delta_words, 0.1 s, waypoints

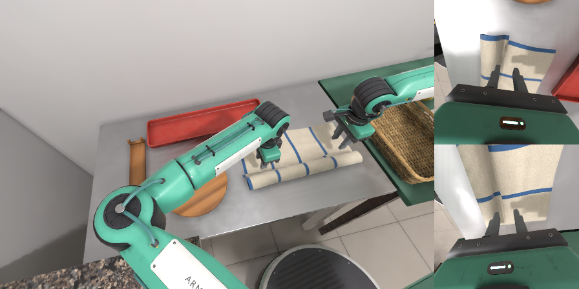R 373 610 394, 0 100 0, -25 0 97, 31. L 105 611 330, 0 100 -1, -24 1 97, 29. Camera 1477, -6 84 55, 100 7 0

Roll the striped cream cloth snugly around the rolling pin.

R left 32 down 2 near 48 tipaway 0 close 19 L right 66 down 2 near 24 tipaway 0 close 16
